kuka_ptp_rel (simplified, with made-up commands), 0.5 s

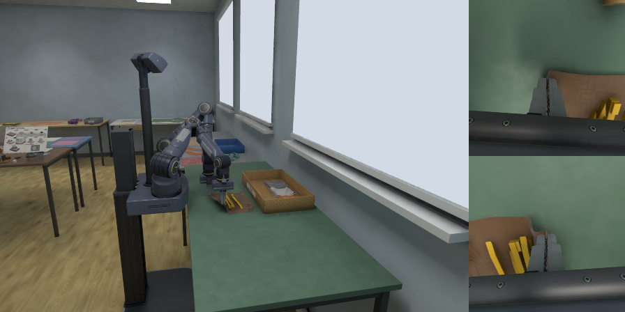R joints -62 82 -82 126 -102 -61 30, 356 -176 66, 0 0 -100, -100 -1 0, 2. L joints -14 50 10 129 -72 28 3, 306 71 21, 0 0 -100, 100 1 0, 2. Torso joints 595. Base. Camera 144 -1588 688, 19 95 -25, 98 -19 0

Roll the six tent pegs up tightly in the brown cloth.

R: GRIP(0.0)
L: PTP_REL {A1 -0.36, A2 -0.45, A3 0.05, A4 0.16, A5 0.00, A6 0.17, A7 0.25}
L: GRIP(19.8)
